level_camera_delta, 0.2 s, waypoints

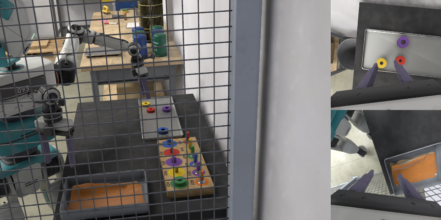R -413 768 1348, 0 100 0, 94 0 -33, 90. L -141 828 2131, 17 98 5, 34 -1 -94, 60. Base. Camera 1756, -2 40 92, 100 5 0

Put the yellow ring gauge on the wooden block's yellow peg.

L496522518502498500500
